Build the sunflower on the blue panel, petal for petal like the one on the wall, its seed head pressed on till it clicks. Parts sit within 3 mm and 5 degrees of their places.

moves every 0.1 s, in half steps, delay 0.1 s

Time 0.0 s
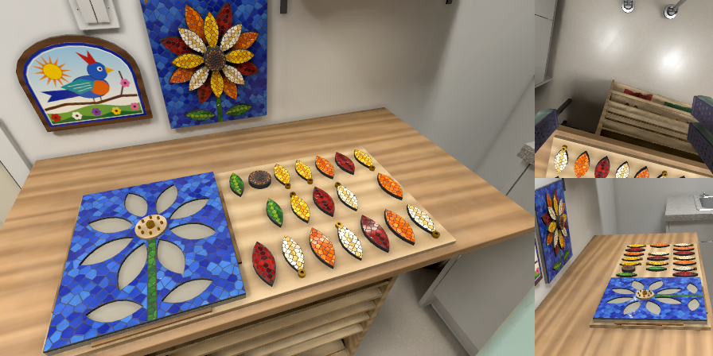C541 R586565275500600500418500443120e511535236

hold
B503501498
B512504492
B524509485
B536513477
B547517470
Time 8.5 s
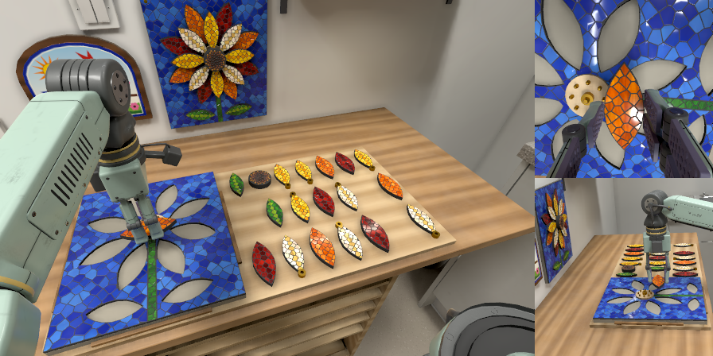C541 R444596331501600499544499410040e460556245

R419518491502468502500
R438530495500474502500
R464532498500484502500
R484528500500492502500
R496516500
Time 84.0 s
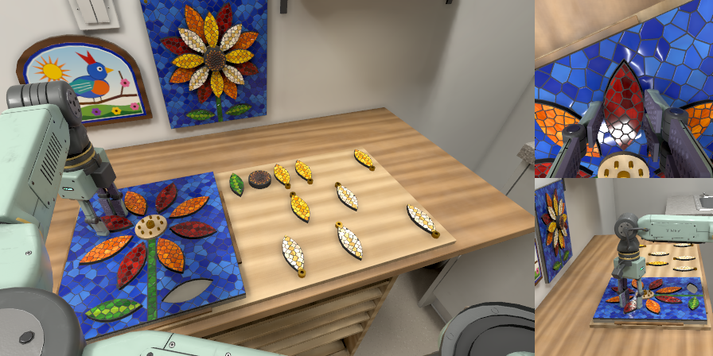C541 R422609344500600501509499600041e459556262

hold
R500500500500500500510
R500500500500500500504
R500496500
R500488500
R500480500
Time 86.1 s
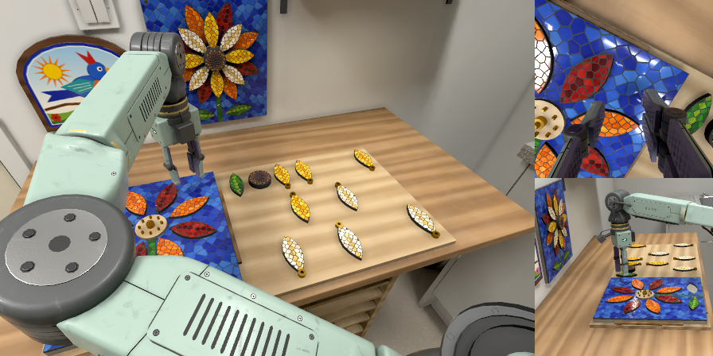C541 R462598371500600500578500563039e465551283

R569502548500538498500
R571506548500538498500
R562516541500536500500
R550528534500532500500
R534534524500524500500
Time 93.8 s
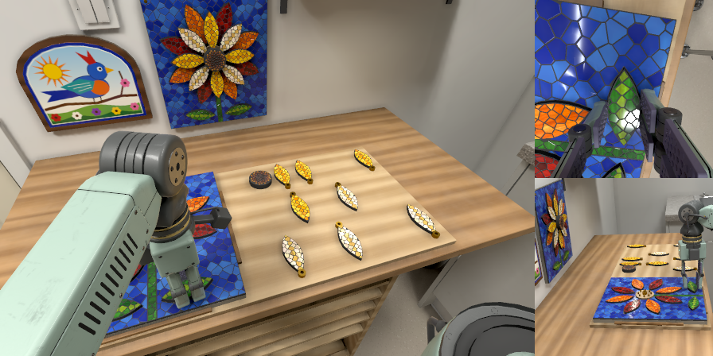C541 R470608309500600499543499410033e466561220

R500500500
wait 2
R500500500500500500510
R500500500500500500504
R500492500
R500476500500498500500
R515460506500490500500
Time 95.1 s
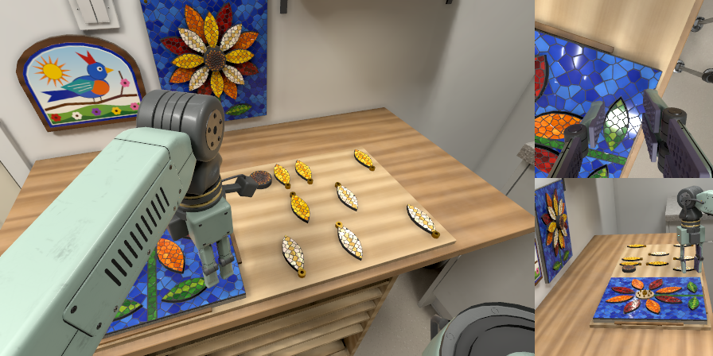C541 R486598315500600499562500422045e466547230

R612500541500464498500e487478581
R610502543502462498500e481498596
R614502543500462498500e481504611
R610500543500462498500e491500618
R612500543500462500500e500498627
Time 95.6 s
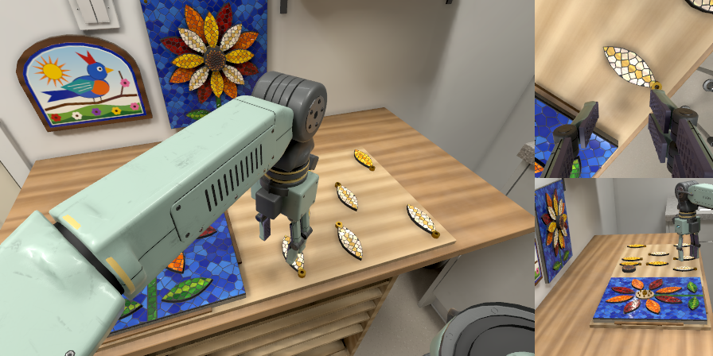C541 R514598326500600499584499446052e463544256

R612500543502462500500e511500632
R610500543502464498500e522498627
R612500543502462498500e531506634
R612500543500462498500e541516639
R612500543500462498500e558506631
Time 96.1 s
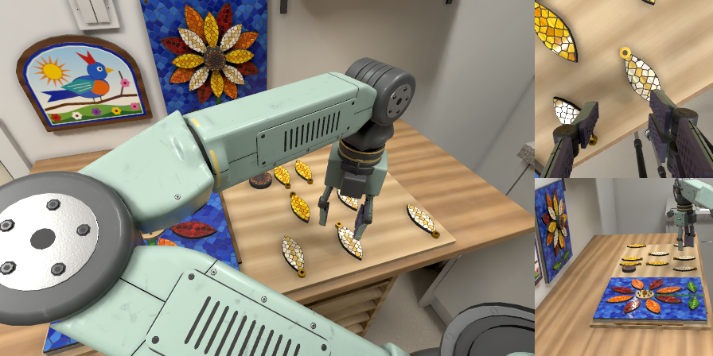C541 R543598337500600500597500477052e470545291

R610500543502462500500e565502618
R610500541502462500500e573510615
R612502543502462498500e580514608
R610504543500462498500e586502592
R598514539502464498500e581516582
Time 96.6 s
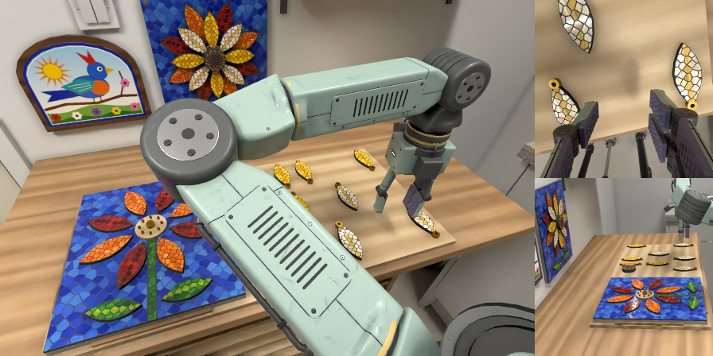C541 R571598348500600500599500510052e490545319

R579530531502470498500e565524564
R554540522502478498500e544522541
R527536513502486500500
R507524505
R500512502500498498500
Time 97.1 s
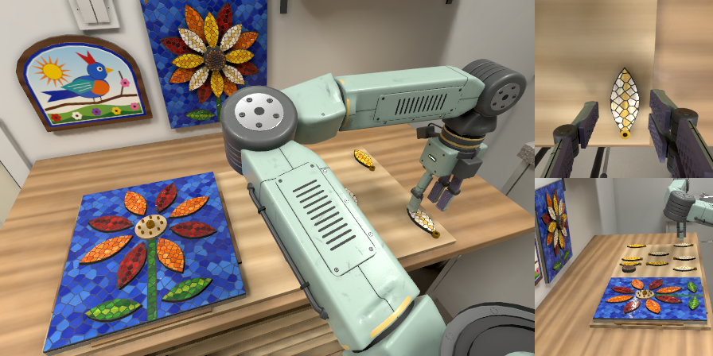C541 R587605354499600500595501530052e500549329

hold
hold
hold
R500508500
R500514500
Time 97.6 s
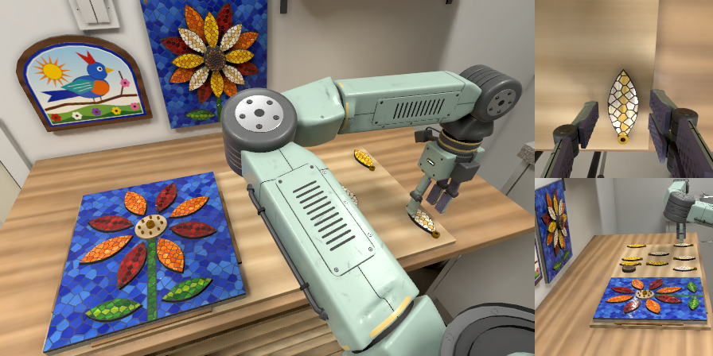C541 R587607354500600500595500530052e500550329

R500520500
R500522500
R500520500
R498516500
R498510500
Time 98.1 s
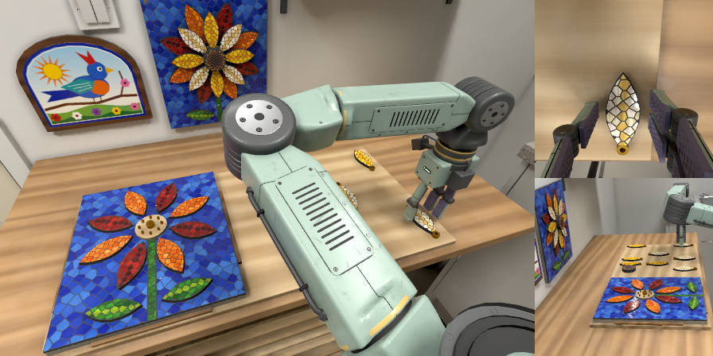C541 R587612354500600500595500530052e499552330

R500506500
hold
hold
R500500500500502500477
hold
R500500500500500500500
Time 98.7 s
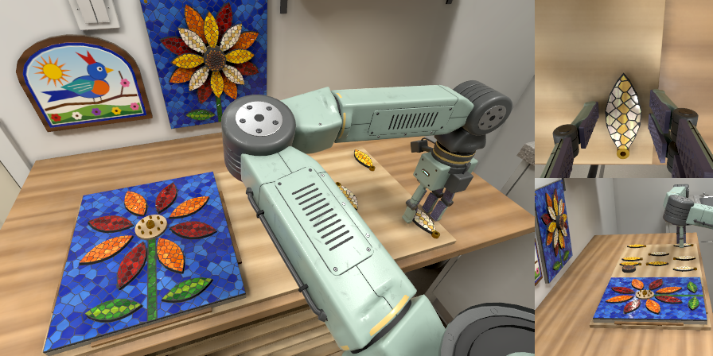C541 R587612354500600500596500530050e499552330

hold
hold
hold
R500498500
R500484500
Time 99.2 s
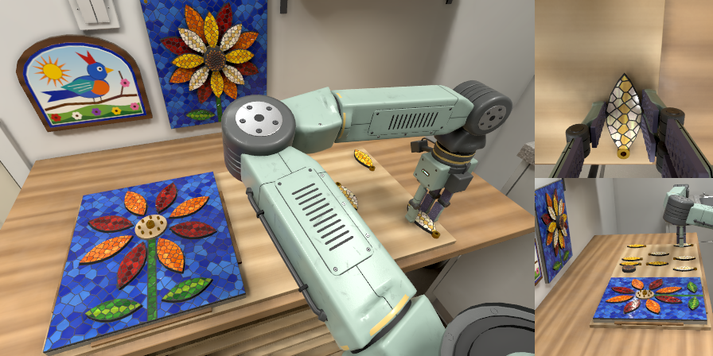C541 R587612354500600500595500530036e499552330

R496466500500500500504
R482442500500494500500
R460428499500488500500
R428440500500486500500
R401466499500484502500e426498439
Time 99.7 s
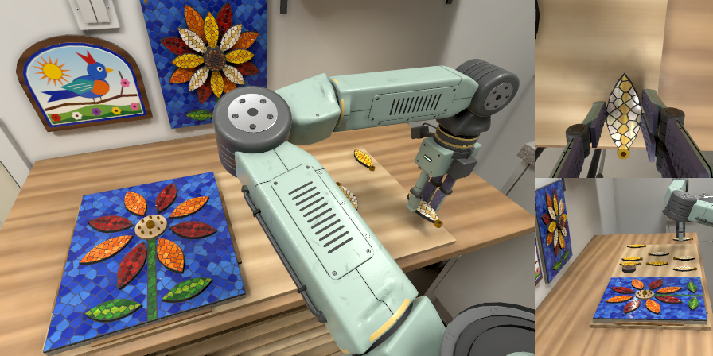C541 R581600354500600500594499535036e493546323

R388488497498484502500e421516435
R386496497498484502500
R381500499500484500500
R379502498500484500500
R383500499500484502500
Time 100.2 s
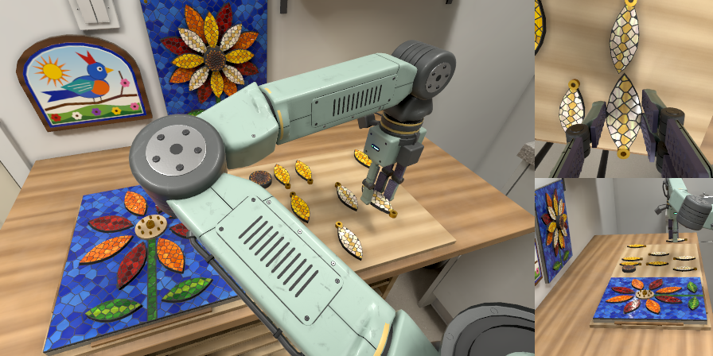C541 R555597353501600500588499547036e477550308

R383500499500484502500
R383500499500484502500
R379500498500484502500
R381500499500484502500e473494418
R381500499500484500500e481490423
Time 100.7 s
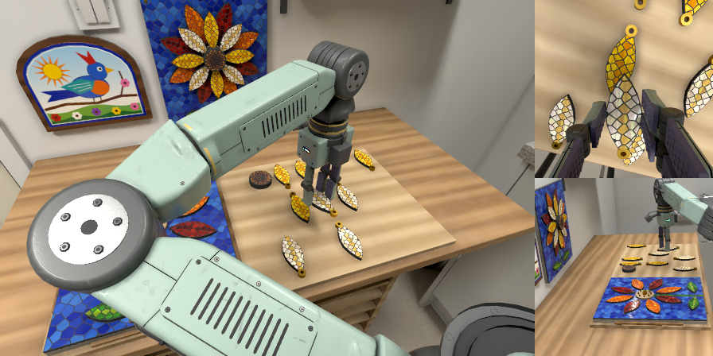C541 R521597353500600500580500560036e463554283

R383500499500484500500e483500434
R383500499500484502500
R381500499500484502500
R385500499500484502500
R385500499500484502500
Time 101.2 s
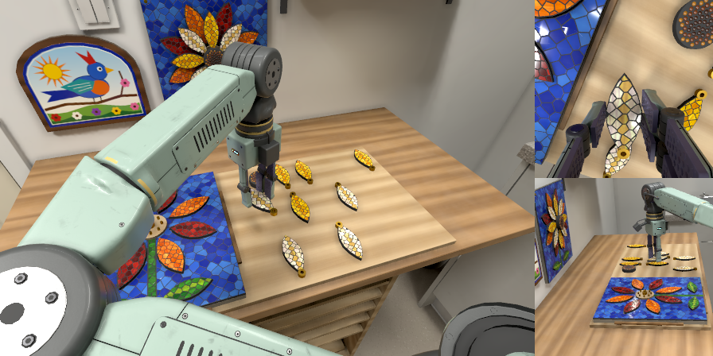C541 R491597352501600500571499571036e460555268

R385500499500484502500e502482468
R381500501500484502500e505474472
R383498499502484502500
R381498501502484500500
R385500499500484500500
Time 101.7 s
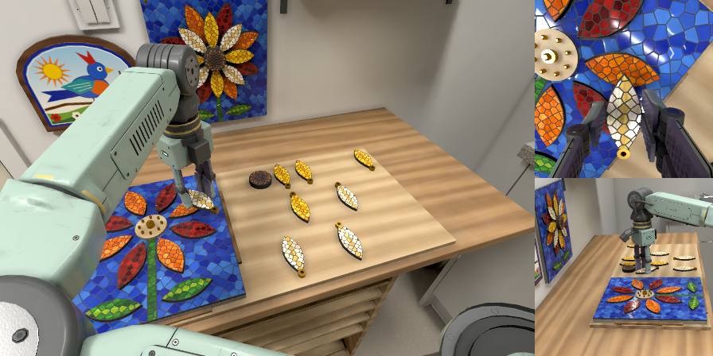C541 R461597351500600500560500580036e460553263

R385500501500484502500
R387502501500484504500
R399510501500486502500
R420518499502490502500
R449522502502494502500
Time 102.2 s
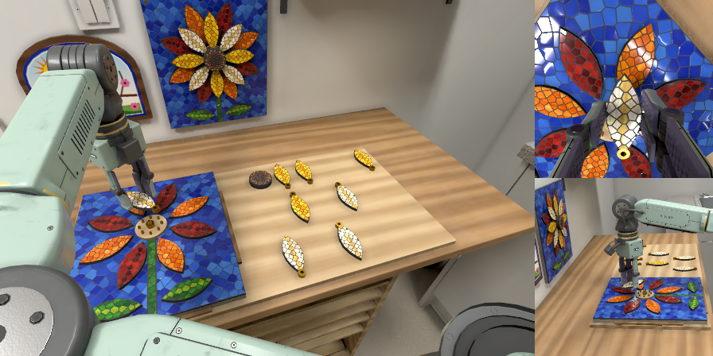C541 R433599351501600500548500587036e460555267

R474524501500496502500
R492516503
hold
hold
hold
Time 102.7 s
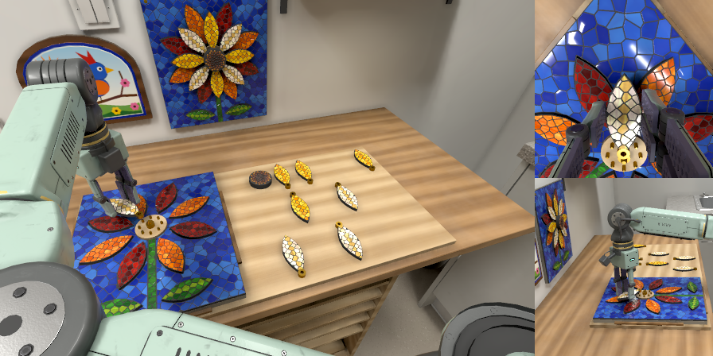C541 R427603351500600500546500589036e459557268

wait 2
R500504500
R500508500500498498500
R500512500
R500510500
R500510500
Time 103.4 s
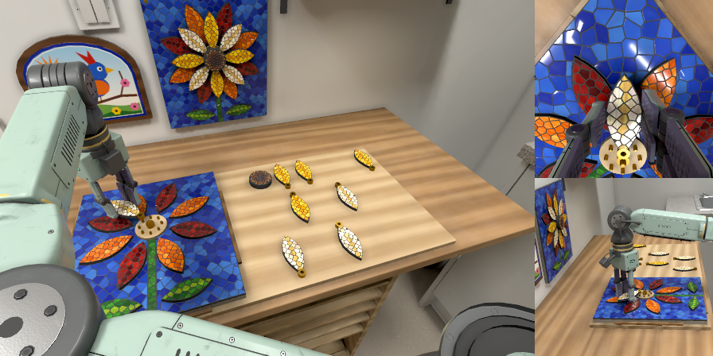C541 R427605351501600500546500589036e459558268

R500510500
R500510500
R500508500
hold
R500504500
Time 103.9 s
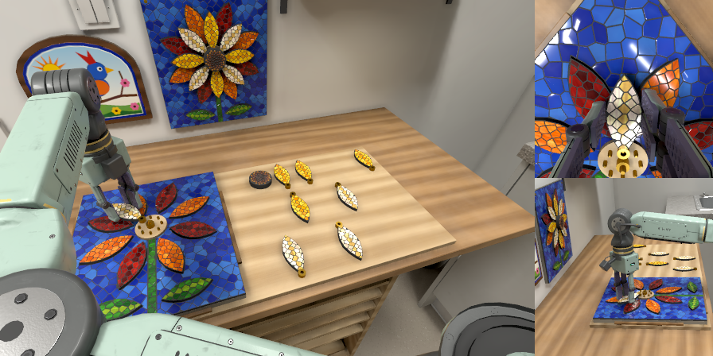C541 R427607351501600500546500589036e459559268

hold
hold
hold
R500498500500500500510
R500500500500500500504
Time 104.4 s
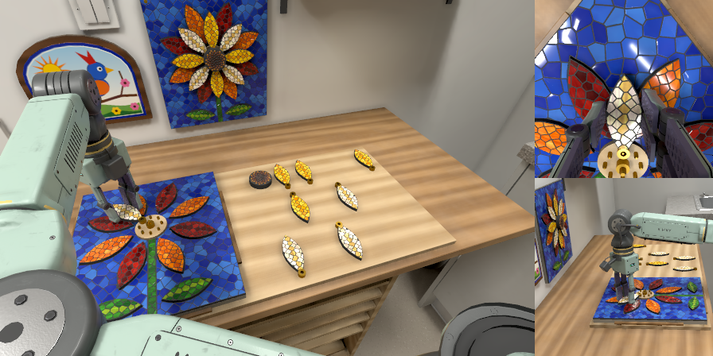C541 R427607351501600500546500589037e459559268

R500498500
R500486500
R506470503500502500500
R529458513500510500500
R558458525500516500506
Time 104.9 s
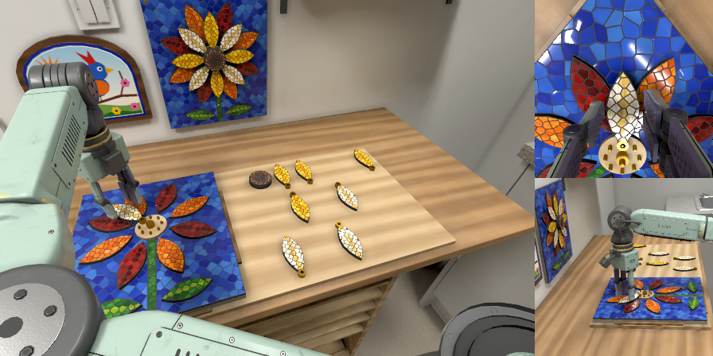C541 R429602352501600500548500588040e460557269

R582470538500520500500
R598486543500522500500
R601498546500522500500
R605500546500524500500
R605500546500524498500
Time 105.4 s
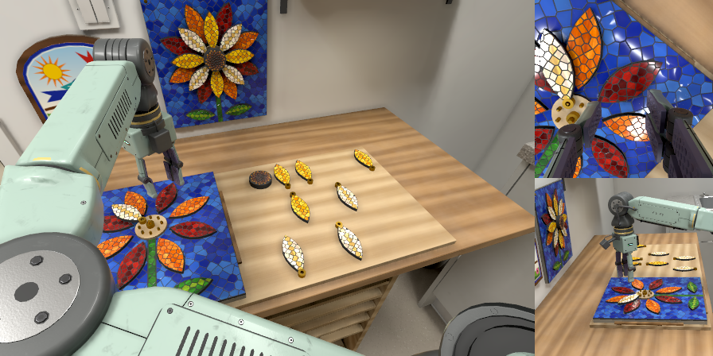C541 R453598363500600500564500577046e461553274

R603500546500522498500e509504545
R603500546500522498500
R603500546500522500500
R605500548500524500500
R605500548500524500500
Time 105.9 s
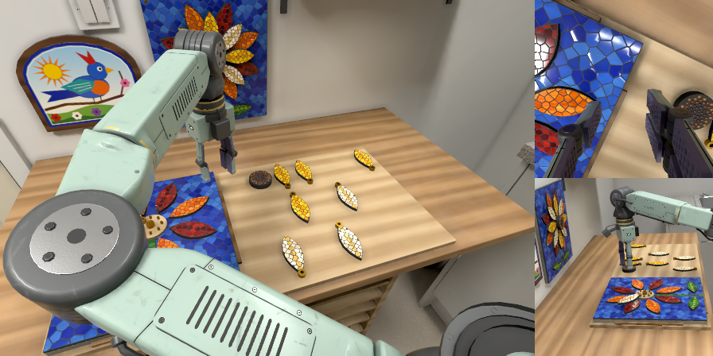C541 R480598375500600500578500562046e465553288

R603500546500522500500
R605500546502522500500
R603500546502522498500
R603500546500524498500
R601504546500524500500
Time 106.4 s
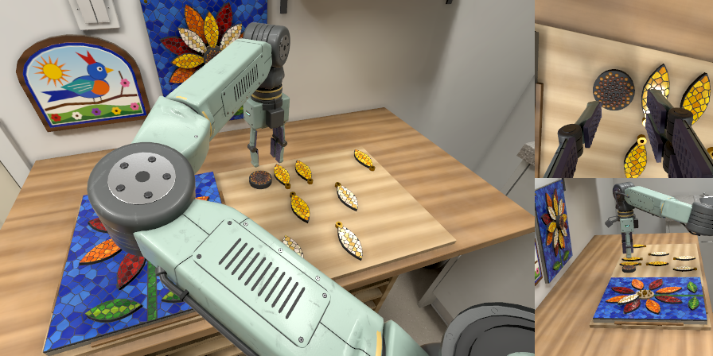C541 R507598387500600500589500545046e474552304

R600510544500522500500
R581524535502518500500
R561536527502516500500
R532538516500510500500
R513528508500506498500
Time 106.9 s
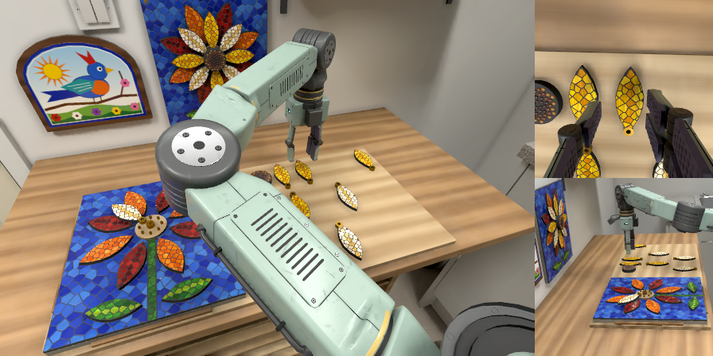C541 R526604395499600499595501530046e483554317

R504516502
hold
hold
hold
R498506500
R498514500
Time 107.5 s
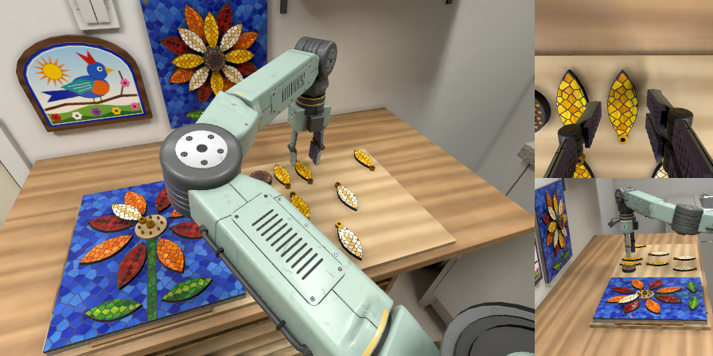C541 R526606396500600500596500529046e482556317

R498520500500498500500
R500522500
R500520500
R500516500
R500510500
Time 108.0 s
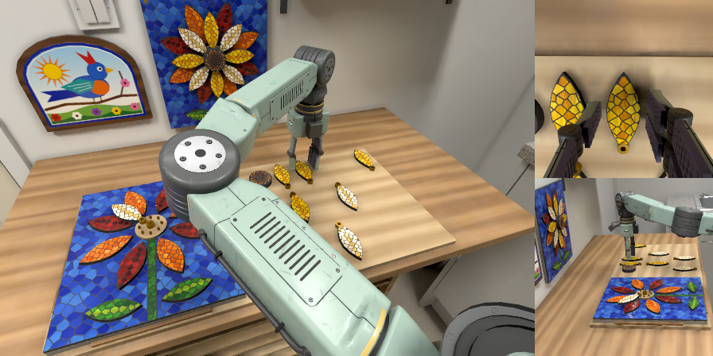C541 R526611395500600500595500530046e482558317

R500506500
hold
hold
R500500500500500500483
hold
